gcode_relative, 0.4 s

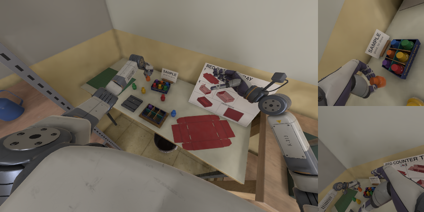R 573 -81 345, 3 96 -29, 100 -1 8, 96, tips 15 -12 123, 21 106 124, 4 106 125, -13 107 122, -28 104 102. L 751 362 114, 14 27 -95, -90 43 -1, 17, tips 15 -30 124, 23 -63 125, 6 -61 126, -10 -41 59, -21 -40 53. Base. Camera 118 26 673, 54 20 -81, 35 -94 0

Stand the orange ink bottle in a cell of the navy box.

T2 G91 G1 X-75.7 Y-52.6 Z7.0 A-0.5 B0.1 C-1.0 S1.6
T2 M100 (thumb) -0.2 -3.7 -1.1
T2 M100 (index) 0.0 1.0 0.0
T2 M100 (middle) 0.6 1.9 -0.5
T2 M100 (ring) -1.0 -0.2 -0.6
T2 M100 (little) -0.4 -1.1 -1.4
